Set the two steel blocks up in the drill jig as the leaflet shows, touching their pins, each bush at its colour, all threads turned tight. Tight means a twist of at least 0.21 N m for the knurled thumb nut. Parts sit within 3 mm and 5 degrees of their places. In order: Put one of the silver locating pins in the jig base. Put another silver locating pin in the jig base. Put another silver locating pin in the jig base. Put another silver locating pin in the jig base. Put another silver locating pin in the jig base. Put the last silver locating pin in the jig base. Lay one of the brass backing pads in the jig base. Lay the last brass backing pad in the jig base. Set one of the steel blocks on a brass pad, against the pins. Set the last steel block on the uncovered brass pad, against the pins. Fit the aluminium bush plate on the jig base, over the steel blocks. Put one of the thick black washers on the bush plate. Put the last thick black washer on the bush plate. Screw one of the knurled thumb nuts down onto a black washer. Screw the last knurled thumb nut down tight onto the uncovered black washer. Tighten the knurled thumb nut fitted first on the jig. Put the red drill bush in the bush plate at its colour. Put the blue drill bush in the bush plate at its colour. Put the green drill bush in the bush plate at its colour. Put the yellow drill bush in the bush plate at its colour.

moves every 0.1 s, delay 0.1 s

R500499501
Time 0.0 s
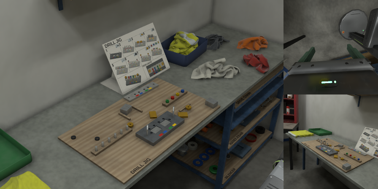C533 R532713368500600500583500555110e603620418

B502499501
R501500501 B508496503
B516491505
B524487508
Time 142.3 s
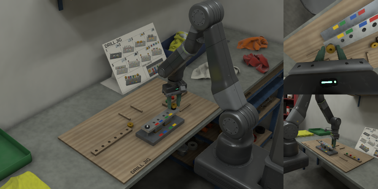C533 R538766628500600500414500449038e560629583

hold
hold
hold
hold
R500500500500518500500
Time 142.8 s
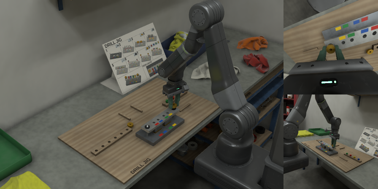C533 R538766627500600500418500443029e560629583

R500500500500538500500
R500500500500550500500
R500500500500555500500
R500500500500558500500
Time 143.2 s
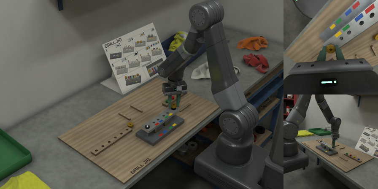C533 R538766627500600500400500498029e560629583

R500500500500558500500
R500500500501558500500
R500500500501559500500
R500500500500559500500
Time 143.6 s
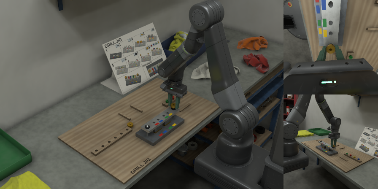C533 R538766627500600500435500576029e560629583

R500500500500558500500
R500500500501558500500
R500500500500558500500
R500500500500558500500
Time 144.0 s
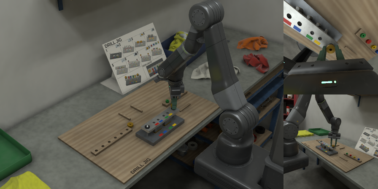C533 R538766627500600500507500600029e560629583

R500500500501559500500
R500500500501559500500
R500500500500558500500
R500500500500558500500
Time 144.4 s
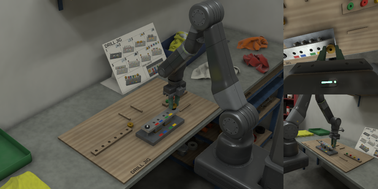C533 R538766627500600500588500548029e560629583

R500500500501558500500
R500500500501558500500
R500500500500558500500
R500500500500558500500
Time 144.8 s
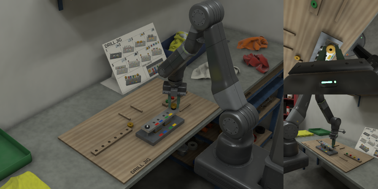C533 R538766627500600500596500473029e560629583

R500500500500559500500
R500500500500559500500
R500500500500558500500
R500500500500558500500
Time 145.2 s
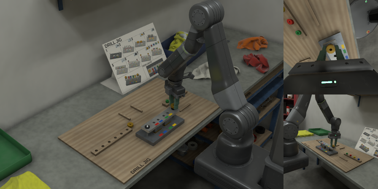C533 R538766627500600500540500408029e560629583

R500500500500557500500
R500500500500550500500
R500500500500539500510
R500500500500522500509
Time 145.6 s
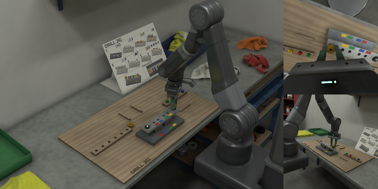C533 R538766627500600500459500409029e560629583

R500500500500508500500
hold
R501499499500496500500
R501499499500481500500
